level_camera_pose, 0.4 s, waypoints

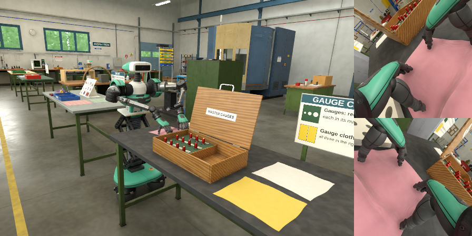R -79 560 1661, 2 100 -1, 89 -2 -45, 96, tips 17 -12 123, 21 106 124, 4 106 125, -13 108 121, -28 104 103. L 47 560 1759, 1 100 -2, -33 2 94, 96, tips 16 11 123, 21 -104 125, 4 -107 125, -13 -107 121, -28 -103 103. Base. Camera 573, 1 25 97, 100 -3 0
R480640665502600499589498455096t500500500i500500500m500500500r500500500l500500500 L512640690501600498467502594096t500500500i500500500m500500500r500500500l500500500 B500500500

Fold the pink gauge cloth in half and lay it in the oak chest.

R481640664501600500589499455096t498504501m501500501l499500500 L513640688501600499467501594096t499496501i500499500m500500499r500499500l500498500
